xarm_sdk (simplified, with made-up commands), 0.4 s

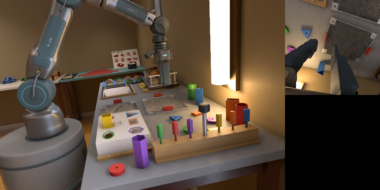R 568 -44 141, -1 1 -100, 20 98 0, 43. Base. Camera 197 -886 336, 28 92 -26, 94 -32 -11
arm.set_servo_cartesian([568.4, -43.6, 140.7, 179.8, -0.5, 168.4])
arm.set_gripper_position(408)
base.move(0.0, 0.0, 0.0)

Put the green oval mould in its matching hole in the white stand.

arm.set_servo_cartesian([665.5, -1.2, 140.2, 179.8, -0.3, 167.5])
base.move(0.0, -0.1, 0.0)
